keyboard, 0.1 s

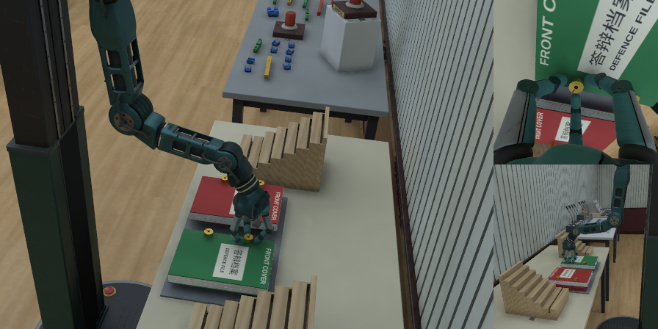R 68 1082 1227, 0 100 0, -93 0 38, 33, tips 0 -25 152, 21 12 152, -21 12 152. Base. Camera 1900, 3 57 82, 100 -6 0

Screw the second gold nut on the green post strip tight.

> e1 x1 thumb 0 3 0 index -2 -1 0 middle 2 -1 0
